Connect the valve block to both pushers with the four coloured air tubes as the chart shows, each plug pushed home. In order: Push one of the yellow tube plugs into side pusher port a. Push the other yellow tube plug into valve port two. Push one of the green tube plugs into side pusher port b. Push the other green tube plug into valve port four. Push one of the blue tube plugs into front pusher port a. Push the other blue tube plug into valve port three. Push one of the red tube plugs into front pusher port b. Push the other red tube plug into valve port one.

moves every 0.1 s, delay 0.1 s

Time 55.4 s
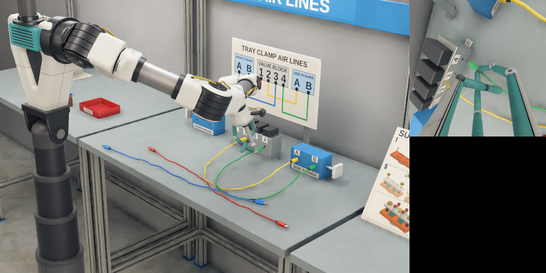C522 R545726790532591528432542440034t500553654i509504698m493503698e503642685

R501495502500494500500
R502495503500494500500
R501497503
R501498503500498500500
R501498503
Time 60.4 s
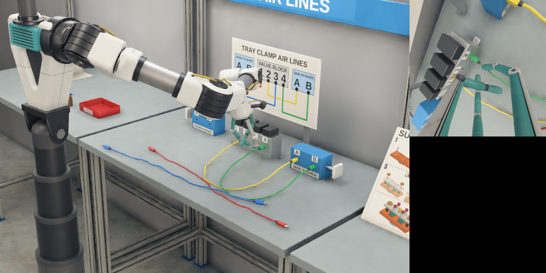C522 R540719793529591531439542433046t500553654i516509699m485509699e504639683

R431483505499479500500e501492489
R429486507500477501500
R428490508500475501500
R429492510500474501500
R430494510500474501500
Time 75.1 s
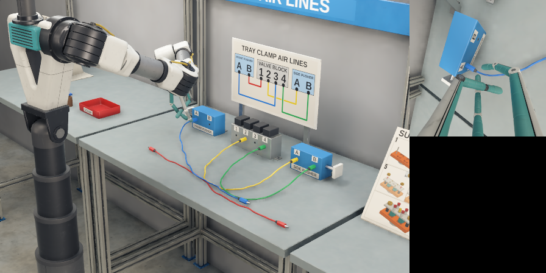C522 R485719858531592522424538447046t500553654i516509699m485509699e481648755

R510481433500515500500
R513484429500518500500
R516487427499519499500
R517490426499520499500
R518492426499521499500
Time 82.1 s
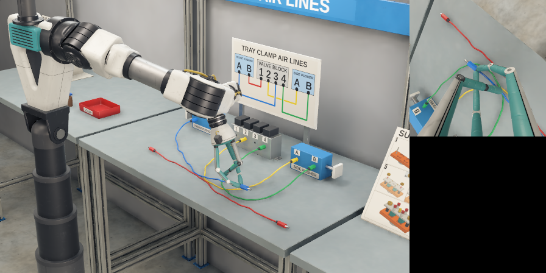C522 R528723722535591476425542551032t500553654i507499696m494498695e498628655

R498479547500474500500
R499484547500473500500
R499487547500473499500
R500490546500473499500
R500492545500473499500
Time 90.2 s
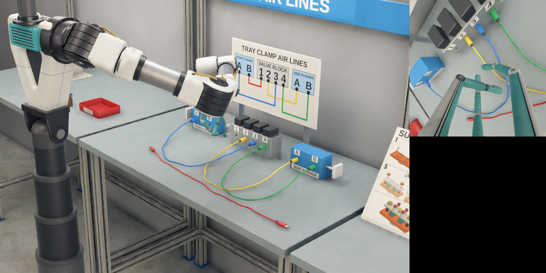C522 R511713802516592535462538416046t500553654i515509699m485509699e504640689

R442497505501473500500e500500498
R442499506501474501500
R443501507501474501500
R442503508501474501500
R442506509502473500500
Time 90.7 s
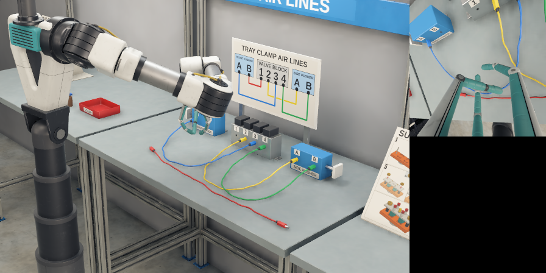C522 R488713805503592539494539408046t500553654i515509699m485509699e504641690

R441508509502473500500
R440511510502473501500
R439514510501474501500
R441519511501475501500
R444524510501478500500
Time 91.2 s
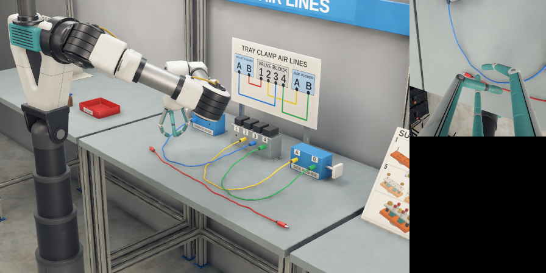C522 R464718809488591539526541413046t500553654i515509699m485509699e502647697

R455527508501483500500
R468527505501489500500
R481521503
R490513502
R495507500
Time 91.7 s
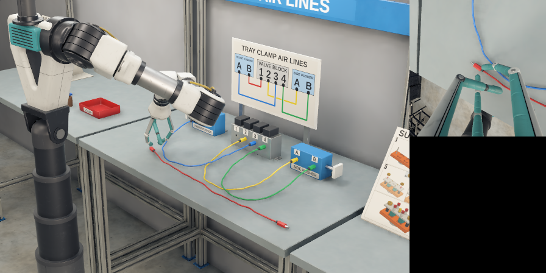C522 R452727812482591538539542418046t500553654i515509699m485509699e498653702

R498503500
hold
R499500500
hold
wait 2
R498505500500499500500
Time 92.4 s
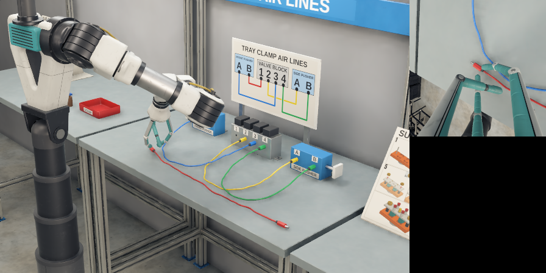C522 R451728812482591538539542418046t500553654i515509699m485509699e498654702

R498510500
R498514500
R498515500
R498513499
R498511499
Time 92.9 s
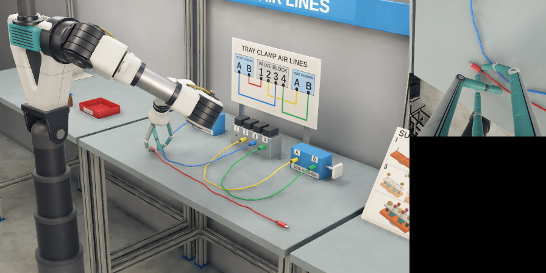C522 R451733812481591538540542418046t500553654i515509699m485509699e497656702

R499507500
hold
R499502500
Ri501502501m500502501
Ri502503502m500503501
Rm500505502
Ri489495500m512496500
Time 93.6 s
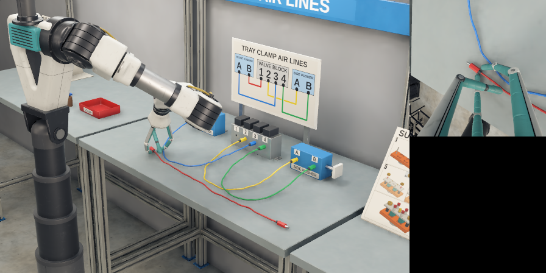C522 R451734812482591538540542419045t500553654i515508699m485508699e497656702

Ri481490493m519492493
Ri484492493m515493493
Ri488498494m509499495
Ri489501496m510501497
hold
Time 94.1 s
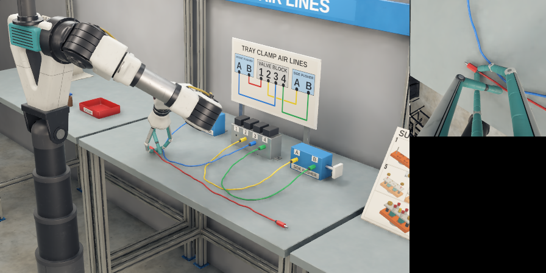C522 R451735812481591538540542418034t500553654i508502697m491503697e496656702

hold
hold
hold
hold
R499491501500501500500
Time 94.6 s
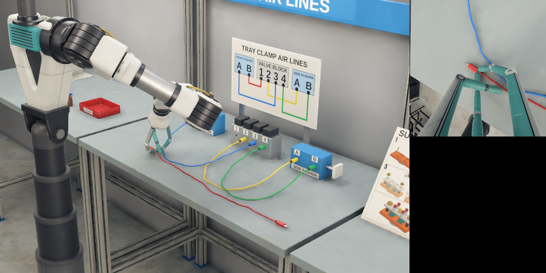C522 R451735812482591538540542418035t500553654i508503697m491504698e496656702

R501483502500504500500
R506474507500510500500
R511470511500516500500e506489504
R516471516500521500500
R520474519500524500500
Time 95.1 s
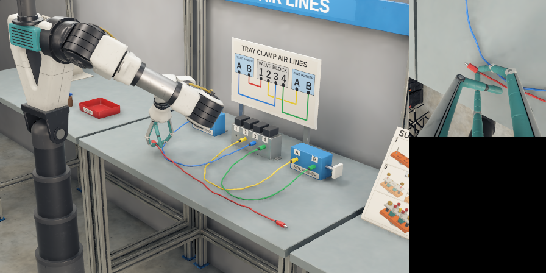C522 R455727815487591540528542414035t500553654i508503697m491504698e498654704

R522479521500526500500
R524483522500527499500
R524487523500527499500
R524490524500527499500
R524492523500527500500
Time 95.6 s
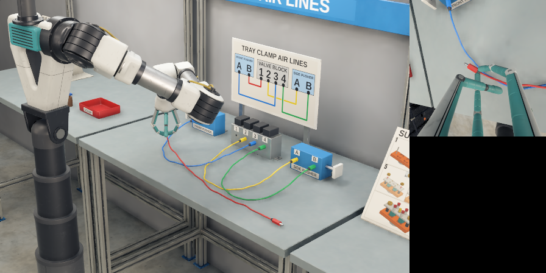C522 R466721823502591542496542409035t500553654i508503697m491505698e497653710

R523494523500527500500
R523496523500527499500
R523498523500527499500
R524499524500527499500
R525500524500527499500
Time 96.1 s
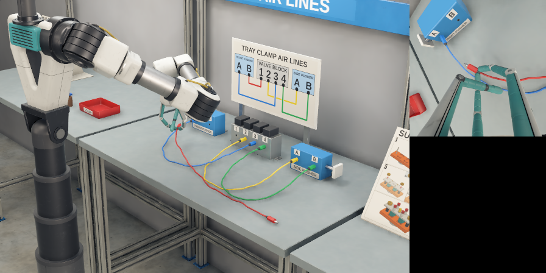C522 R476720832516591539464542416035t500553654i508503697m491505698e494655720

R526502525500527499500
R526504526500527499500
R527507527500526499500
R527509527500525499500
R525511524500520499500
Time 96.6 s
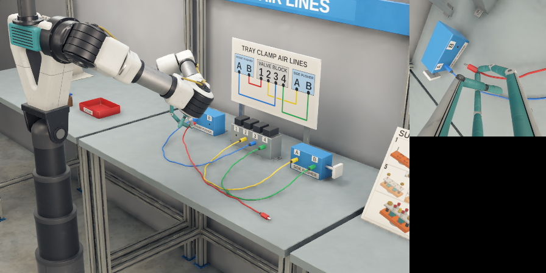C522 R488722842529591530438542434035t500553654i508503697m491505698e489656733

R521512520500514499500
R514510514500508499500
R508506508
R503503504501502500500
R502501502
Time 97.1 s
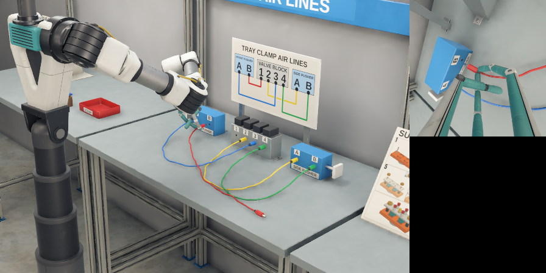C522 R494726847533591526430542442035t500553654i508503697m491505698e486656740

hold
R499499500
hold
hold
hold
hold
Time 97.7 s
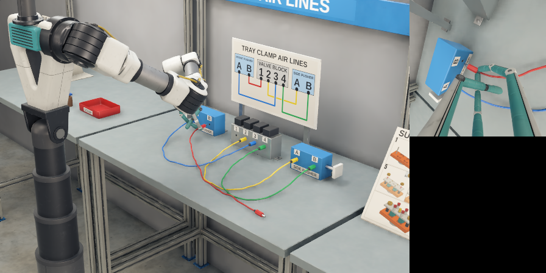C522 R495726847533591526429542443035t500553654i508503697m491505698e486656739

hold
R499499499
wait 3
R500498502498507502500
R501497503496513504500
R501496505496513504500
R501497504
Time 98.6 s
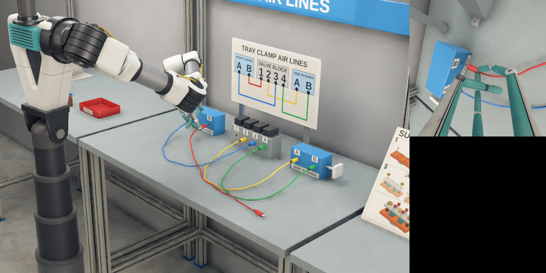C522 R495726847532592521423538449035t500553654i508503697m491505698e484656743

R501498503
R502498502
R503498503
R503498504
R505497506
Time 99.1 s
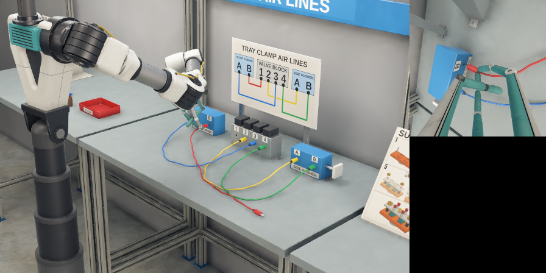C522 R497726849532593519421537451035t500553654i508503697m491505698e483655746

R506497507
R507496508
R509495510
R510495511501500499500
R510495511
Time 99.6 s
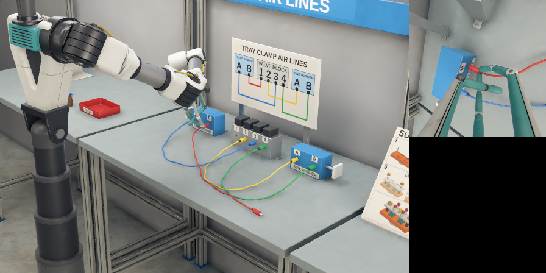C522 R499725851531593518421536451039t500553654i509508698m492511698e482653748

R510495510
R511496510i488492495
R510497509i488489495m508488496
R509497508i488487495m507486496
hold
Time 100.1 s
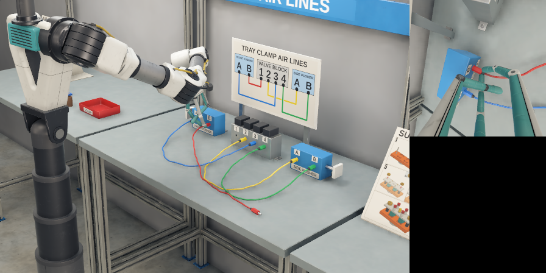C522 R501724853531593518421536451045t500553654i510513698m493516698e482652751

Ri487489495m508487496
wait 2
R505497505
hold
R505497504
R502498501
R498500497
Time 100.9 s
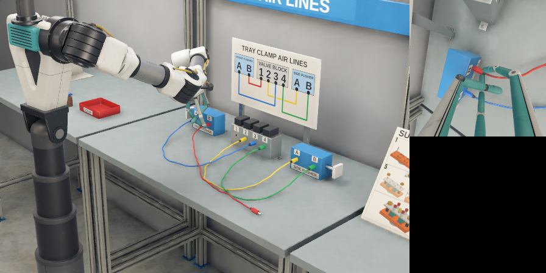C522 R501724853531593518421536451047t500553654i510514699m493517698e482652751

R494501494
R491502492
R492501493
Ri489495496m510493496
Ri490500497m511497497
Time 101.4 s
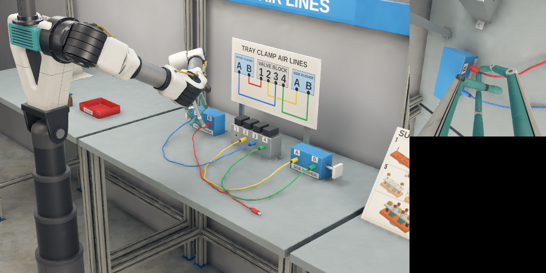C522 R499725851532593519421538451036t500553654i508504697m491507698e483653748

Rm511499496
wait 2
Ri510506499m490506500
Ri508505498
Ri508504498m489506500
Ri504502502m497500501
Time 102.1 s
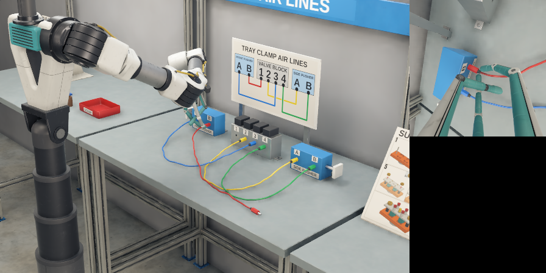C522 R499725851532593519421538451048t500553654i515509696m483512698e483653747

Ri501500503m502497501
Ri499499503m504496501
Ri498499502
hold
hold
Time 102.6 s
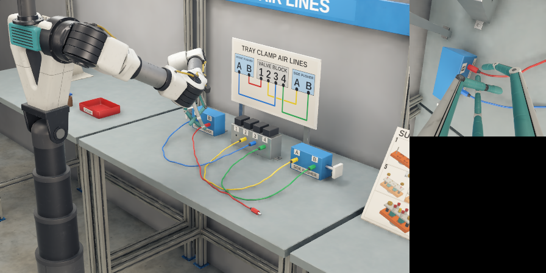C522 R499725851532593519421538451047t500553654i516509699m484509699e483653747

hold
R497491492
R495484483500501500500
R496477468500504500500
R499476455500508500500
R504477442500512500500
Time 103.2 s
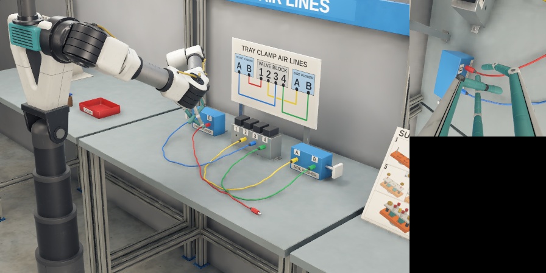C522 R498720843533593519420538454047t500553654i515509700m484509699e487653741

R508480433500516500500
R511484428500518500500
R513487427499520499500e522495448
R514490426499521499500e522489448
R516491426499522499500e520487448
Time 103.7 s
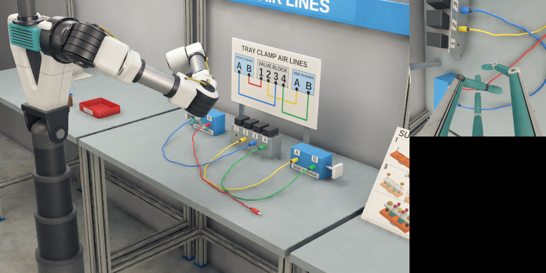C522 R503714816537592511412539474047t500553654i515509700m484509699e496653721

R517493426499523499500
R517495426499524500500
R518497426499524500500
R519497427499524499500
R519499427499525499500
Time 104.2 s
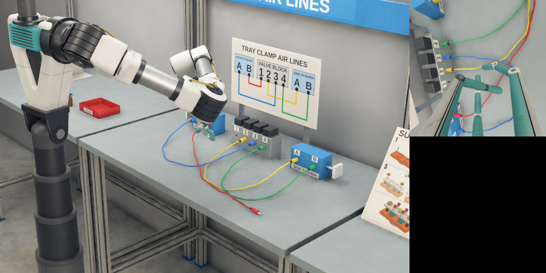C522 R511712786539592499408539502046t500553654i515509700m484509699e500649700

R520499427499525499500
R520500427499525499500
R521501427499525499500
R521502428499525499500
R521503428499525499500
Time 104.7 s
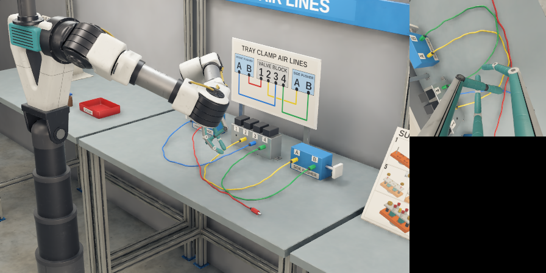C522 R519713757538592486414540532047t500553654i515509700m484509699e501644679

R521504428499524499500
R522506428499523499500
R522507427499522499500
R522509427500522499500
R522511428500521499500
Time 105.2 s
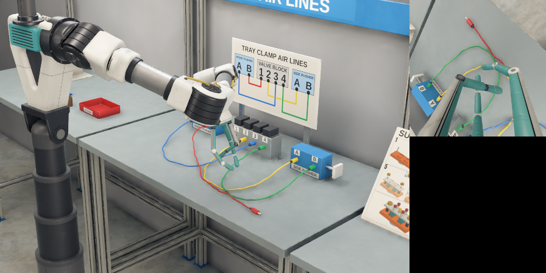C522 R527716728532591474429541557046t500553654i515509700m484509699e498634659

R522513429500520499500
R521516433499518500500
R519518439499515500500
R516520451499510500500
R511520464
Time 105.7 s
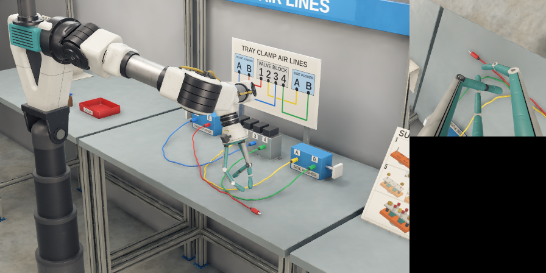C522 R535723702526591467444542571046t500553654i515509700m484509699e494622647

R506516478
R502511489
hold
R499502499
hold
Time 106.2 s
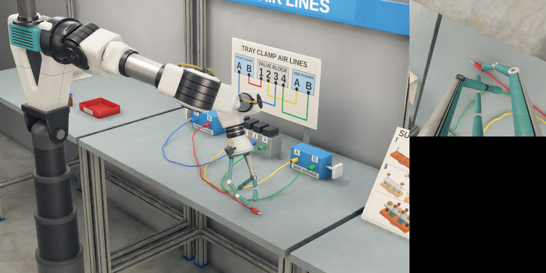C522 R537728697525591466445542572046t500553654i515509700m484509699e494621646

hold
hold
R498505500
R498511500
R498515500
R498515500501500499500
